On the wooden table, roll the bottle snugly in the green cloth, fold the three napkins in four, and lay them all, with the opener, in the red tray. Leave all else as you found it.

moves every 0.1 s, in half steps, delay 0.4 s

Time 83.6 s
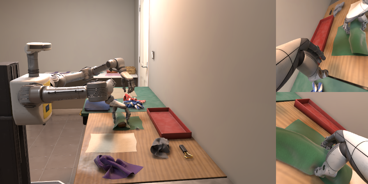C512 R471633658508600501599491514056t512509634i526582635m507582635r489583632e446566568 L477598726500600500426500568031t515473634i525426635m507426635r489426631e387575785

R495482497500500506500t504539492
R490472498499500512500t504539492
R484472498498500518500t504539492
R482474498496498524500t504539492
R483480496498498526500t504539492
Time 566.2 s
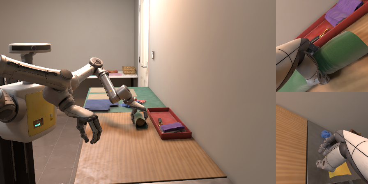C512 R453596485516599495594483470022t515532634i525569635m507570635r488570632e360517443 L502638661500600500401500488042t512488633i526430636m506430636r489426632e418550716

Lt503465494
Lt503465494m499512495
Lt503465494
Lt503465494
Lt503465494
Lt503465494
Lt503465494
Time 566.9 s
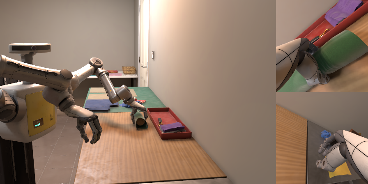C512 R453596485516599495594483470022t515532634i525569635m507570635r488570632e360517443 L502638661500600500401500488042t512488633i525430636m507430636r488426632e418550716

Lt503465494
Lt503465494
Lt503465494
Lt503465494
Lt503465494
Lt503465494
Lt503465494
Lt503465494
Lt503465494
L497494497t503465494
L497492497t503465494
Lt503465494
L498494500t503465494
Lt503465494
Lt503465494
Lt503465494
Lt503465494
Lt503465494
Lt503465494
Lt503465494
Lt503465494
Lt503465494
Lt503465494
Lt503465494
Lt503465494
L499492498t503465494
L499490498t503465494
L496488499t503465494
L496486499t503465494
L498486500t503465494
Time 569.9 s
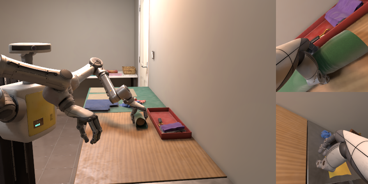C512 R453596485516599495594483470022t515532634i525569635m507570635r488570632e360517443 L502638661500600500401500488042t512488633i525430636m507430636r488426632e418550716

L498484500t503465494
L498480500t503465494
L497480497t503465494
L497484497t503465494
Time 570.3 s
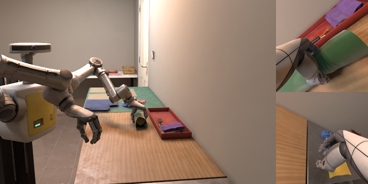C512 R453596485516599495594483470022t515532634i525569635m507570635r488570632e360517443 L502636661500600500401500488042t512488633i525429636m507430636r488426632e417550716

L498486500t503465494
L498486500t503465494
L498488500t503465494
Lt503465494
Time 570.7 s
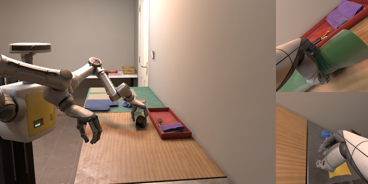C512 R453596485516599495594483470022t515532634i525569635m507570635r488570632e360517443 L502634661500600500401500488042t512488633i525430636m507430636r488426632e416550716

Lt503465494
Lt503465494
Lt503465494
L497492497t503465494
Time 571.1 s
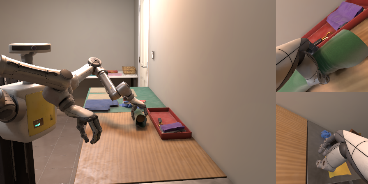C512 R453596485516599495594483470022t515532634i525569635m507570635r488570632e360517443 L502632661500600500401500488042t512488633i525430636m507430636r488426632e416550716

Lt503465494
Lt503465494
L498494500t503465494
Lt503465494
Lt503465494
Lt503465494
L497496497t503465494
Lt503465494
L498496500t503465494
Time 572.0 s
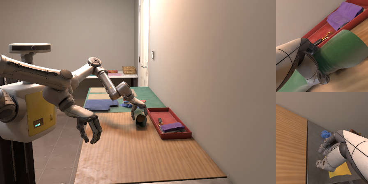C512 R453596485516599495594483470022t515532634i525569635m507570635r488570632e360517443 L502632661500600500401500488042t512488633i525430636m507430636r488426632e416550716

Lt503465494
Lt503465494
Lt503465494
Lt503465494
Lt503465494
Lt503465494
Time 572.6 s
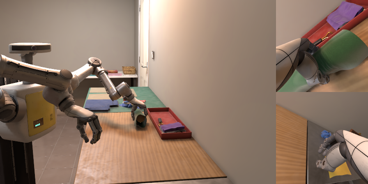C512 R453596485516599495594483470022t515532634i525569635m507570635r488570632e360517443 L502633661500600500401500488042t512488633i525430636m507430636r488426632e416550716

L496486499t503465494
L496478499t503465494
L498474500t503465494
L500472500t503465494
L500470502t503465494
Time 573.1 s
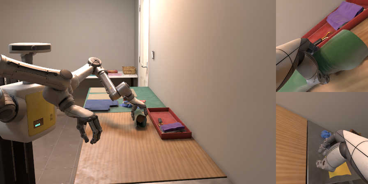C512 R453596485516599495594483470022t515532634i525569635m507570635r488570632e360517443 L502633661500600500401500488042t512488633i525430636m507430636r488426632e416550716

L499468504t503465494
L501466504t503465494
L503468505t503465494
L506468510t503465494
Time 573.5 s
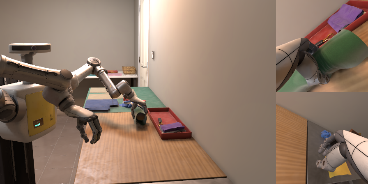C512 R453596485516599495594483470022t515532634i525569635m507570635r488570632e360517443 L502629661500600500401500488042t512488633i525430636m507430636r488426632e414550717

L509468513t503465494
L516470518500500498500t503465494
L523470522501500496500t503465494
L529472526501500496500t503465494
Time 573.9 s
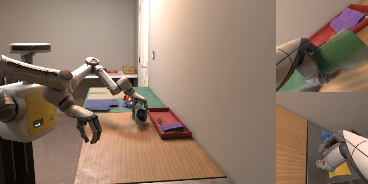C512 R453596485516599495594483470022t515532634i525569635m507570635r488570632e360517443 L503623662500600500401500488042t512488633i525430636m507430636r488426632e412549717

L531476526501500496500t503465494
L530482522501500496500t503465494
L529488517503500497500t503465494
L531490518503500497500t503465494
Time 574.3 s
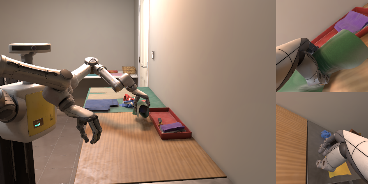C512 R453596485516599495594483470022t515532634i525569635m507570635r488570632e360517443 L507617666501600500401501488042t512488633i525430636m507430636r488426632e411549718

L532490518501500496500t503465494
L533492516t503465494
L533492516501500496500t503465494
L533490515t503465494
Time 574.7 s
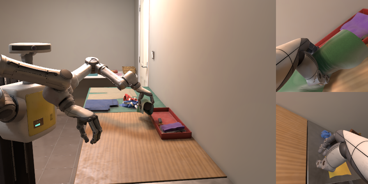C512 R453596485516599495594483470022t515532634i525569635m507570635r488570632e360517443 L514615672503600500401503488042t512488633i525430636m507430636r488426632e413549717

L533492515t503465494
L536492513503500497500t503465494
L536492513t503465494e529492484
L536492511501500496500t503465494e529490483
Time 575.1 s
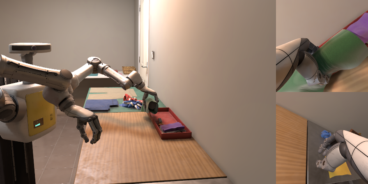C512 R453596485516599495594483470022t515532634i525569635m507570635r488570632e360517443 L522614676505600500401505488042t512488633i525430636m507430636r488426632e417548715

L537490509501500494500t503465494
L535494509t503465494
L537496507501500496500t503465494
L539496508501500494500t503465494
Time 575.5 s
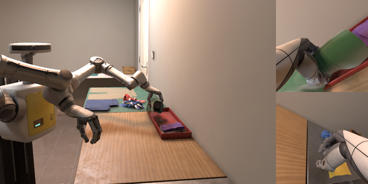C512 R453596485516599495594483470022t515532634i525569635m507570635r488570632e360517443 L531614679507600501401507488042t512488633i525430636m507430636r488426632e422547713

L537498507501500494500t503465494
L533498506501500494500t503465494
L528500505501500494500t503465494
L522500501t503465494
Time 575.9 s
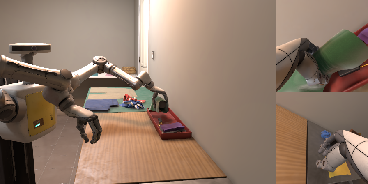C512 R453596485516599495594483470022t515532634i525569635m507570635r488570632e359517443 L540614681509600501401509488042t512488633i525430636m507430636r488426632e428546709

L516500502t503465494
L512502501t503465494
L508508500t503465494
L506510500t503465494
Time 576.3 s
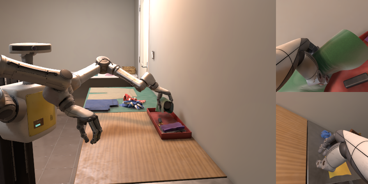C512 R454596485516599495594483470022t515532634i525569635m507570635r488570632e359517443 L548616683513599501402513488042t512488633i525430636m507430636r488426632e434547706

L504510499t503465494
L502510499t503465494
L500508500t503465494
L498502500t503465494
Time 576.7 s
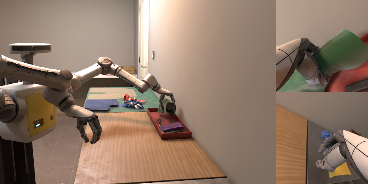C512 R453596485516599495594483470022t515532634i525569635m507570635r488570632e359517443 L552618683514599501402514488042t512488633i525430636m507430636r488426632e437548704

Lt503465494
Lt503465494
Lt503465494
Lt503465494
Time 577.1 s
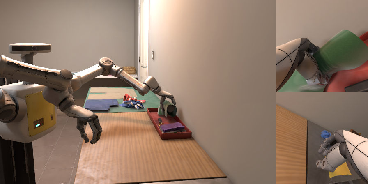C512 R453596485516599495594483470022t515532634i525569635m507570635r488570632e359517443 L553622683514599501402514488042t512488633i525430636m507430636r488426632e439549703

Lt503465494
Lt503465494
Lt503465494
L496490499t503465494
Lt503465494
L497492497t503465494
Lt503465494
Lt503465494
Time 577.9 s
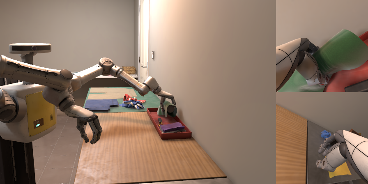C512 R453596485516599495594483470022t515532634i525569635m507570635r488570632e359517443 L553622683514599501402514488042t512488633i525430636m507430636r488426632e439549703

L498494500500502500500t503465494
L498494500500504500500t503465494
L498494500502506500500t503465494
L499494498502508500500t503465494
L499494498500508498500t503465494
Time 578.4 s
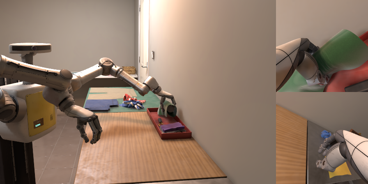C512 R453596485516599495594483470022t515532634i525569635m507570635r488570632e359517443 L553622683514599501402514488042t512488633i525430636m507430636r488426632e439549703

L499496498500506498500t503465494
L498498500500506500500t503465494
L499498498502508500500t503465494
L499500498502508500500t503465494e513496491
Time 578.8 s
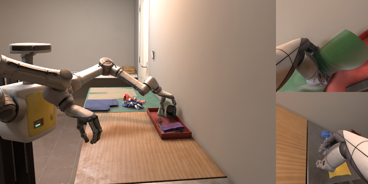C512 R453596485516599495594483470022t515532634i525569635m507570635r488570632e359517443 L554622684514599501401514493042t512488633i525430636m507430636r488426632e439549703

L498502500500508500500t503465494e513496491
L498506500500508500500t503465494
L498510500t503465494
L497508497500504500500t503465494
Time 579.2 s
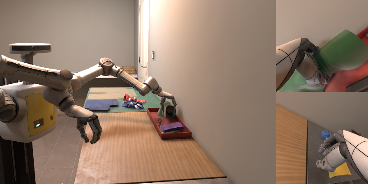C512 R453596485516599495594483470022t515532634i525569635m507570635r488570632e359517443 L554623684514599501401514498042t512488633i525430636m507430636r488426632e439550703

L497502497t503465494
L496496499502502500500t503465494
Lt503465494
Lt503465494
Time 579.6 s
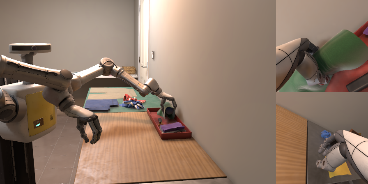C512 R453596485516599495594483470022t515532634i525569635m507570635r488570632e359517443 L555626684514599500401514503042t512488633i525430636m507430636r488426632e440550702

Lt503465494
L497494497500498500500t503465494
L495494497500496500500t503465494
L494494499500494500500t503465494
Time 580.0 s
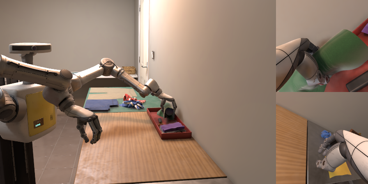C512 R453596485516599495594483470022t515532634i525569635m507570635r488570632e359517443 L555627684514599500401514505042t512488633i525430636m507430636r488426632e440550702

L492494498500490500500t503465494
L492494498500488498500t503465494
L493492496500488498500t503465494
L493494496500488500500t503465494
L493494496500488500500t503465494
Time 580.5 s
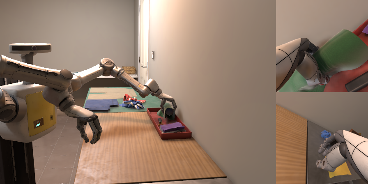C512 R453596485516599495594483470022t515532634i525569635m507570635r488570632e359517443 L554627684514599499401514502042t512488633i525430636m507430636r488426632e440550703

L494496499500488500500t503465494
L494494499502488500500t503465494
L493494496502488500500t503465494
L493496496500488500500t503465494
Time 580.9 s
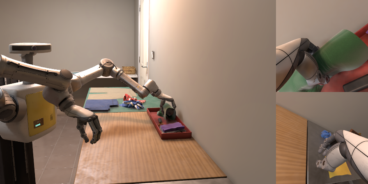C512 R453596485516599495594483470022t515532634i525569635m507570635r488570632e359517443 L554627683514599501401514493042t512488633i525430636m507430636r488426632e440551703

L494498499500490500500t503465494
L494496499502492500500t503465494
L494494499502494500500t503465494
Lt503465494
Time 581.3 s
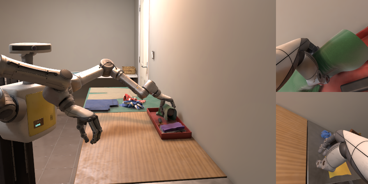C512 R453596485516599495594483470022t515532634i525569635m507570635r488570632e359517443 L553628683514599502402514484042t512488633i525430636m507430636r488426632e440551703

Lt503465494
Lt503465494
Lt503465494
L497494497t503465494
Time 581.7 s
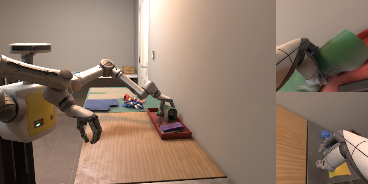C512 R453596485516599495594483470022t515532634i525569635m507570635r488570632e359517443 L552629683514599503404515478042t512488633i525430636m507430636r488426632e440552703

L497496497t503465494
L496500499t503465494
L498502500500500502500t503465494
L496502499t503465494
L494502499t503465494
L494502499t503465494
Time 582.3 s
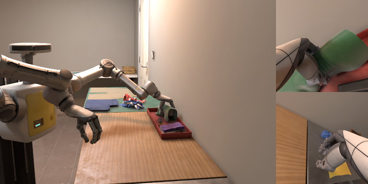C512 R453596485516599495594483470022t515532634i525569635m507570635r488570632e359517443 L552629683514599503404514477042t512488633i525430636m507430636r488426632e440552703

L492502498t503465494
L490502498t503465494
L488502497t503465494
L488500497t503465494
